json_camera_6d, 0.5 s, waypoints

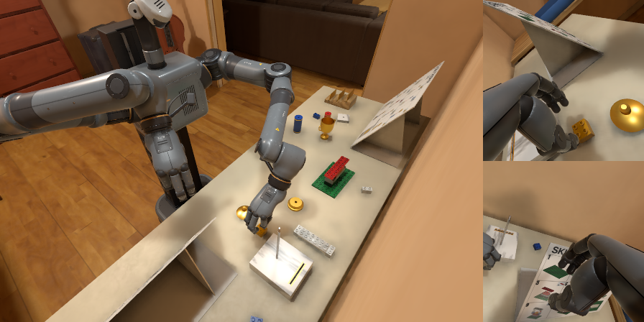R -135 52 593, 7 71 70, 34 64 -69, 44, tips 17 17 123, 26 77 124, 6 77 125, -13 40 66. L 58 180 773, 4 72 69, 67 -53 52, 47, tips 16 -15 123, 26 -79 124, 6 -78 124, -13 -40 66. Base. Camera 1512, -6 -71 -70
{"right": {"position": [-0.135, 0.052, 0.593], "rotation": [0.937, -0.287, 0.200, 0.343, 0.642, -0.685], "gripper": 0.044, "thumb": [0.017, 0.017, 0.123], "index": [0.026, 0.077, 0.124], "middle": [0.006, 0.077, 0.125], "ring": [-0.013, 0.040, 0.066]}, "left": {"position": [0.058, 0.180, 0.773], "rotation": [-0.739, -0.445, 0.506, 0.673, -0.529, 0.517], "gripper": 0.047, "thumb": [0.016, -0.015, 0.123], "index": [0.026, -0.079, 0.124], "middle": [0.006, -0.078, 0.124], "ring": [-0.013, -0.040, 0.066]}, "base": [0.000, 0.000, 0.000]}

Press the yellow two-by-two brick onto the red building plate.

{"right": {"position": [-0.135, 0.052, 0.594], "rotation": [0.937, -0.287, 0.200, 0.343, 0.642, -0.686], "gripper": 0.044, "thumb": [0.017, 0.016, 0.123], "index": [0.027, 0.077, 0.124], "middle": [0.006, 0.078, 0.124], "ring": [-0.013, 0.041, 0.066]}, "left": {"position": [0.058, 0.191, 0.784], "rotation": [-0.734, -0.451, 0.508, 0.679, -0.525, 0.514], "gripper": 0.047, "thumb": [0.016, -0.015, 0.123], "index": [0.027, -0.079, 0.124], "middle": [0.006, -0.078, 0.124], "ring": [-0.013, -0.040, 0.066]}, "base": [0.000, 0.000, 0.000]}
